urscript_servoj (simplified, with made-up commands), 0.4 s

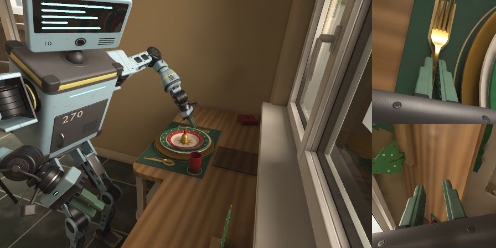R joints 128 77 -109 124 70 -39 -66, 523 -294 188, 61 37 -70, -60 -37 -71, 26. L joints 70 104 -85 113 -125 25 48, 357 590 23, 47 11 -88, 22 -98 -1, 6. Torso joints 400. Base. Camera 933 -564 670, -43 79 -44, 86 50 5
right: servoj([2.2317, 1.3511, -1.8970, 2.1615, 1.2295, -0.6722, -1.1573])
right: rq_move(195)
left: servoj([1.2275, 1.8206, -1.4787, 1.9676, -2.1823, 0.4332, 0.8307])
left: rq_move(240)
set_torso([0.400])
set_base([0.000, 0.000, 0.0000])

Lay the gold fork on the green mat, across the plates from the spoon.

left: servoj([1.2282, 1.8192, -1.4814, 1.9669, -2.1874, 0.4319, 0.8350])
left: rq_move(205)
